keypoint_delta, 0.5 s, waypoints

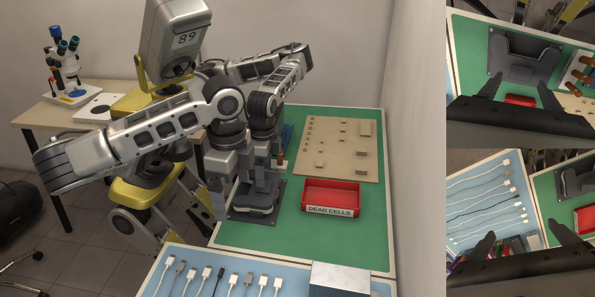R -26 490 588, 0 100 0, 39 0 92, 110. L 52 642 850, 0 100 0, 30 0 95, 73. Base. Camera 738, -5 54 84, 100 9 0

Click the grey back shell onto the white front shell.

R500501500 L500428500511500536489500465 B500500500
